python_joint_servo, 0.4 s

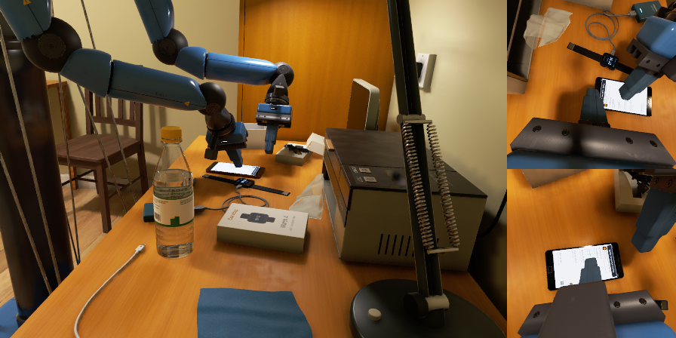R joints -44 14 63 25 -50 -68, 413 206 34, 12 56 -82, 97 11 21, 0. L joints 21 12 73 34 -94 75, 488 243 70, 6 -57 -82, -99 -11 1, 0. Torso joints 753. Base. Camera 745 -676 351, -29 90 -34, 95 32 4
right.servo_j([-0.768, 0.246, 1.100, 0.438, -0.868, -1.179])
right.gripper.move(0.000)
left.servo_j([0.373, 0.207, 1.271, 0.586, -1.648, 1.301])
left.gripper.move(0.000)
torso.move(0.753)
base.move(0.000, 0.000, 0.000)

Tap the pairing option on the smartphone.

right.servo_j([-0.760, 0.285, 1.010, 0.457, -0.825, -1.214])
left.servo_j([0.373, 0.211, 1.263, 0.587, -1.646, 1.299])
